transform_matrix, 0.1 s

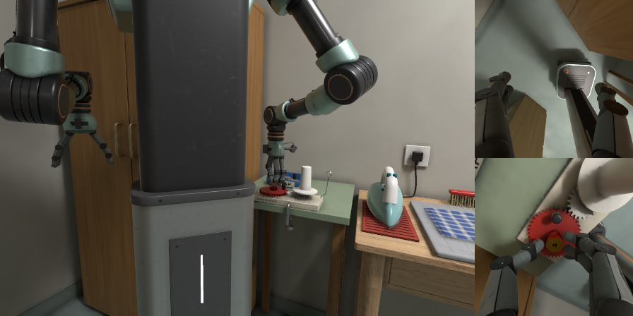R 265 -363 71, -1 1 -100, -100 5 1, 30, tips 0 -24 145, 12 23 147, -12 23 147. L 349 258 159, 0 0 -100, 0 -100 0, 126, tips 0 75 145, 12 -74 147, -12 -74 147. Base. Camera -566 83 315, 93 -34 -17, -34 -94 2
right matrix: -0.051 -0.999 -0.014 0.265 -0.999 0.051 0.008 -0.363 -0.007 0.014 -1.000 0.071; gripper: 0.030; thumb: 0.000 -0.024 0.145; index: 0.012 0.023 0.147; middle: -0.012 0.023 0.147
left matrix: 1.000 0.001 -0.001 0.349 0.001 -1.000 0.003 0.258 -0.001 -0.003 -1.000 0.159; gripper: 0.126; thumb: 0.000 0.075 0.145; index: 0.012 -0.074 0.147; middle: -0.012 -0.074 0.147
base: 0.000 0.000 0.000

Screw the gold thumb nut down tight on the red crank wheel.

right matrix: -0.060 -0.998 -0.014 0.265 -0.998 0.060 0.008 -0.363 -0.008 0.015 -1.000 0.072; gripper: 0.025; thumb: 0.000 -0.020 0.145; index: 0.012 0.018 0.147; middle: -0.012 0.018 0.147
left matrix: 1.000 0.001 0.000 0.349 0.001 -1.000 0.003 0.258 0.000 -0.003 -1.000 0.159
